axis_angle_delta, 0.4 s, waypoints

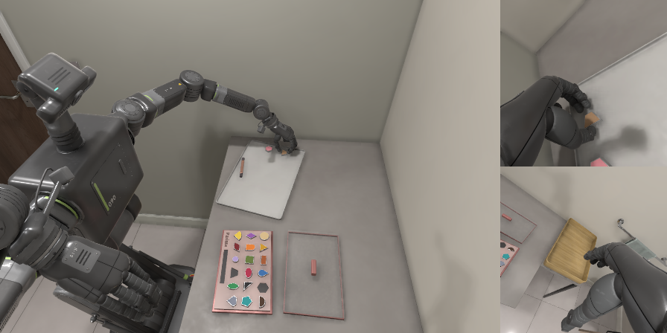R 312 -338 498, 0 0 -100, 100 0 0, 96, tips 15 -12 123, 21 106 124, 4 106 125, -13 107 122, -28 104 102. L 485 574 30, 0 0 -100, -100 1 0, 29, tips 15 -25 124, 24 -69 125, 6 -69 125, -10 -40 66, -21 -39 59. Base. Camera 590 -538 1019, -17 70 -70, 98 19 -4

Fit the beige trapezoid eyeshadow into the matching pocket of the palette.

right position: 0.0 0.0 0.0; rotation: 0.00 0.99 0.15 0.1
left position: 0.2 0.0 -1.2; rotation: 0.12 -0.04 0.99 0.5; gripper: 2.2; thumb: 0.0 -0.5 0.0; index: 0.0 0.4 0.0; middle: 0.0 0.5 0.0; ring: 0.0 0.0 0.0; little: 0.0 0.0 0.0
base: 0.0 0.1 0.0
